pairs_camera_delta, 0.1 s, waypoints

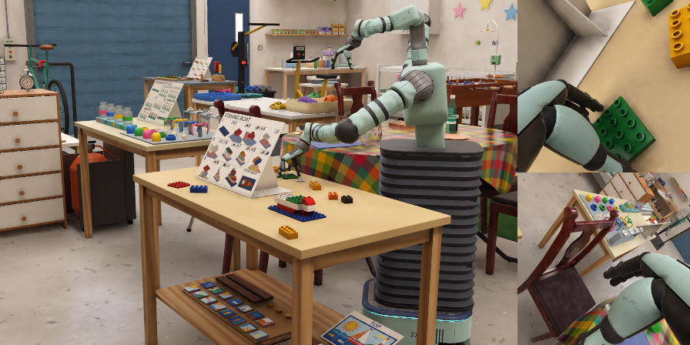R 387 -489 2907, 0 98 21, -80 -13 58, 81, tips 13 -10 103, 18 89 104, 3 90 105. L 124 9 2589, 0 98 21, 94 -6 32, 55, tips 13 7 104, 13 -84 106, 5 -36 63. Base. Camera 563, 0 -98 -21

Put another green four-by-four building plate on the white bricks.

R: position x=+0 y=+0 z=+1 rotation rx=-0.2 ry=-0.2 rz=+0.0 thumb thumb_x=+0 thumb_y=+0 thumb_z=+0 index index_x=+0 index_y=+0 index_z=+0 | L: position x=+0 y=+3 z=+1 rotation rx=+0.3 ry=+0.2 rz=+0.1 grip=+1 thumb thumb_x=+0 thumb_y=-1 thumb_z=+0 index index_x=+0 index_y=-2 index_z=-1 middle middle_x=+0 middle_y=+0 middle_z=-1 | base forward=+0 left=+0 turn_left=+0.0
